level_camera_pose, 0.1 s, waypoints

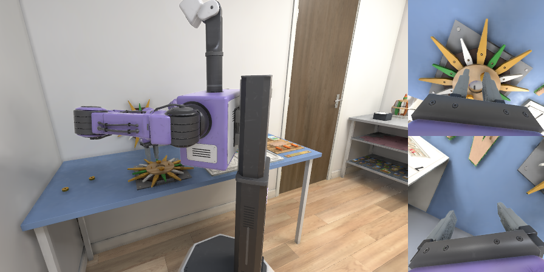R -178 378 1176, 0 100 0, -38 0 -92, 94. L -272 387 908, 1 100 0, 75 -1 66, 32. Base. Camera 455, -1 29 96, 100 2 0
R456595544500600500462500408094 L432597477501600500575499566032 B500500500

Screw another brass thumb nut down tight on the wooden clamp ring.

L418596472501600500560499580032
